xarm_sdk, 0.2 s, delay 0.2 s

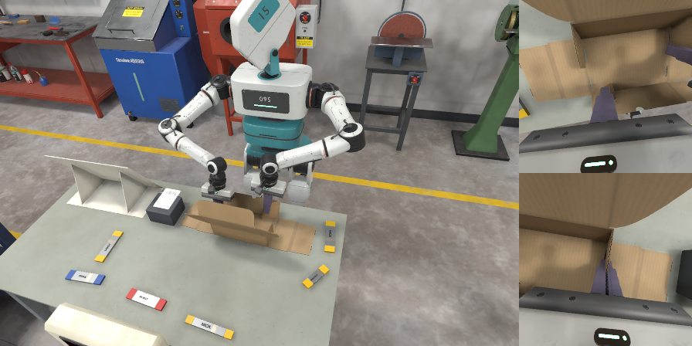R 513 -117 818, 29 0 -96, 0 -100 0, 2. L 444 80 867, 0 -8 -100, -1 -100 8, 0. Base. Camera 1276 380 1869, -70 -27 -67, -30 95 -7
right.set_servo_cartesian([513.1, -117.3, 817.8, -179.9, -17.1, -0.1])
right.set_gripper_position(14)
left.set_servo_cartesian([444.4, 79.9, 866.7, 175.2, -0.3, -0.6])
left.set_gripper_position(0)
base.move(0.0, 0.0, 0.0)

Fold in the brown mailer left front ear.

right.set_servo_cartesian([511.0, -118.4, 805.9, -179.9, -16.2, 0.1])
right.set_gripper_position(0)
left.set_servo_cartesian([468.3, 159.0, 915.7, 174.9, 0.0, -0.5])
left.set_gripper_position(266)
base.move(0.0, 0.1, 0.0)
